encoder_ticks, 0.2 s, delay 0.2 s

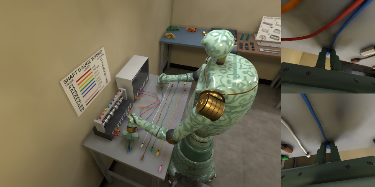R joints 18 26 -28 93 32 -121 137, 443 -377 16, 20 -61 -77, 95 30 1, 13. L joints 24 8 -10 76 19 -133 148, 445 380 16, -10 64 -76, -99 -15 1, 13. Torso joints 424. Base. Camera 120 799 1014, 32 -65 -68, -92 -40 -5
2249,2347,1727,3107,2408,668,3608,13,2325,2136,1937,2912,2267,539,3727,13,424,0,0,2048

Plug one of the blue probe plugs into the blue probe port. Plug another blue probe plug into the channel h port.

2238,2388,1710,3165,2418,698,3553,0,2290,2156,1913,3018,2290,525,3642,0,424,0,0,2048
